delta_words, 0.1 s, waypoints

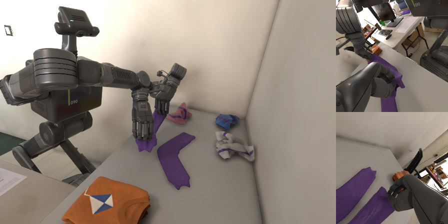R -50 375 606, 2 100 -6, 30 -6 -95, 0, tips 16 45 121, 22 58 125, 5 57 123, -12 55 122, -27 57 109. L -2 371 853, 0 100 0, 55 0 84, 0, tips 16 -48 121, 22 -60 126, 3 -54 125, -13 -50 122, -27 -52 109. Base. Camera 1304, 4 40 92, 100 -9 0

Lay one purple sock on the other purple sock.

R right 6 up 4 near 5 tipaway 0t501510496i499491497m499499500r500501500l499501500 L right 10 up 4 near 4 cw 1t504471482i497525488m502510495r500499500l499499500 B500500500
